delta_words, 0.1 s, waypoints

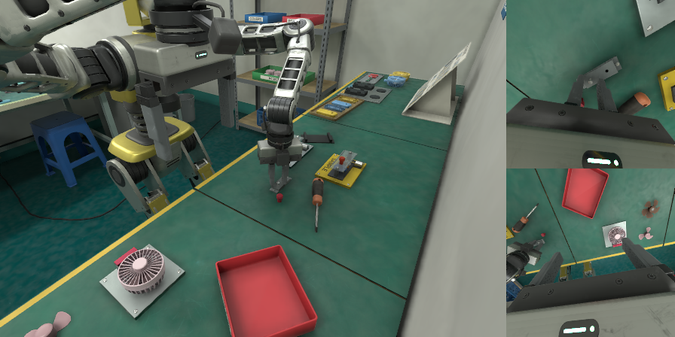R -79 171 343, 0 100 0, -61 0 -79, 110. L 65 458 612, 0 100 0, 99 0 15, 24. Base. Camera 485, -1 56 83, 100 1 0

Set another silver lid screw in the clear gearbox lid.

L right 1 up 1 away 1 close 24 B500500500
